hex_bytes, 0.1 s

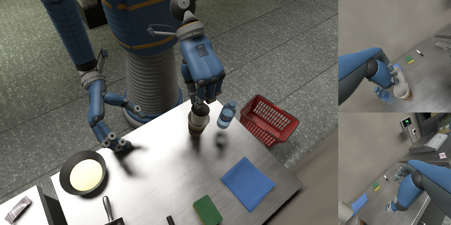R -121 659 366, 81 50 -31, -36 0 -93, 105, tips 27 9 198, 37 140 200, 7 140 199, -22 141 194. L 113 580 434, 8 98 -20, -45 22 86, 0, tips 26 -62 198, 30 -88 200, 11 -70 116, -19 -65 103. Camera 797, 2 83 56, 100 -2 0

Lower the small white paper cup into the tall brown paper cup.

7FE8027FD8008008005138008008008008008008008008008008008007BC83D8118017F37ADFFF800800800800800800800800800800800800
